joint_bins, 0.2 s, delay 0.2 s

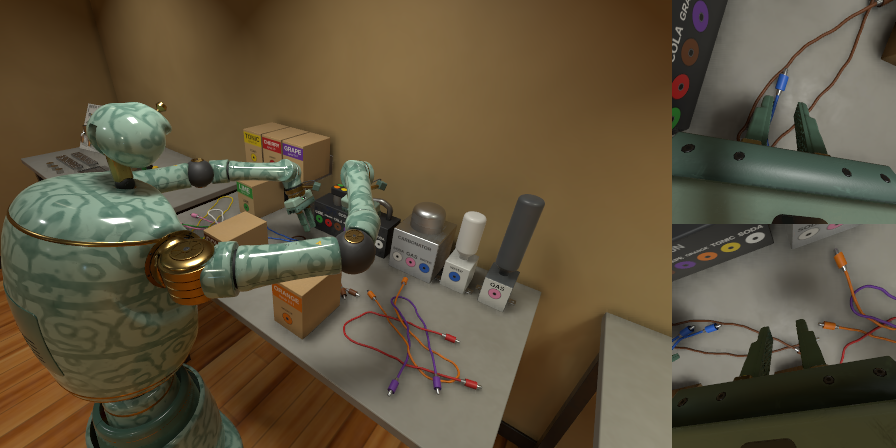R joints 107 48 -82 86 116 -109 77, 625 -304 188, 25 -3 -97, -7 -100 1, 29. L joints 99 0 -87 50 123 -82 -12, 637 -73 108, 6 -43 -90, -99 -14 0, 26. Torso joints 223. Base. Camera -139 -745 732, 70 50 -51, 60 -80 4

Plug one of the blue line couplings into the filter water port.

128 128 128 128 128 128 128 67 117 124 130 120 118 142 117 61 128 128 128 128
